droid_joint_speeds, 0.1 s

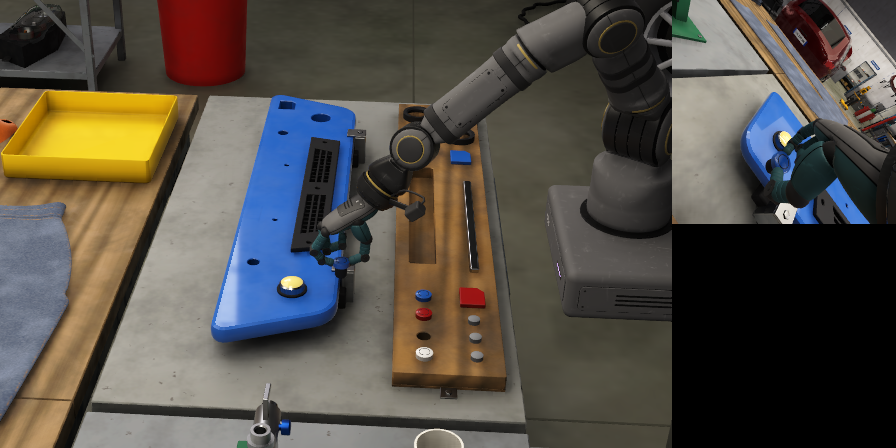R joints -56 30 -39 112 48 11 -28, 512 174 74, 0 0 -100, 99 17 0, 11, tips 15 22 91, 15 55 91, 5 37 53. Torso joints 526. Base. Camera 454 1587 969, 4 -86 -50, -100 -6 2

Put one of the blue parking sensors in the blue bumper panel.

[0.68, 0.51, 0.16, -0.89, 0.04, 0.43, -0.18, 1.00, 0.000, 0.000, 0.000, 0.000, 0.000, 0.000, 0.000, 0.000, 0.000, 0.000, 0.000, 0.000, 0.00]
